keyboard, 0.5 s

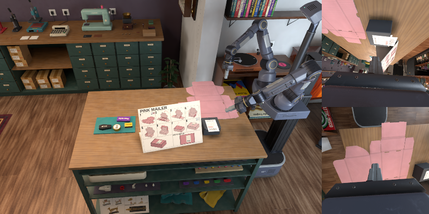R 543 1058 1593, -3 98 -18, 9 -18 -98, 0. L 459 1044 1165, -74 66 15, -8 13 -99, 0. Base. Camera 1249, 0 66 75, 100 -1 0

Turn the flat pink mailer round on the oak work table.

R> a14 f32 s28 k4 j1 L> a36 f23 w127 i3 e2 l3
